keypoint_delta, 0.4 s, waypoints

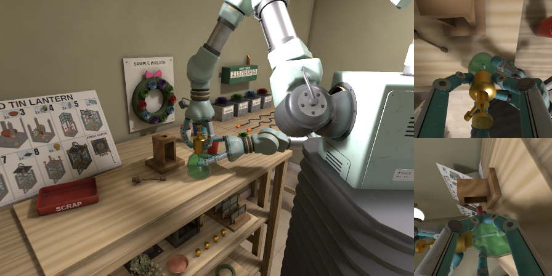R -11 374 792, -98 21 -2, 19 85 -50, 49, tips 0 -8 147, 9 3 147, -69 39 148. L -18 320 756, 0 100 0, 29 0 96, 36, tips 0 26 145, 22 -14 146, -23 -13 146. Base. Camera 450, 1 37 93, 100 -2 0

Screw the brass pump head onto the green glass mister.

R499501500502511493497487507t500501499i487506495m517491505 L501502501500499503499499494t500502500i501499500m498499500 B500500500
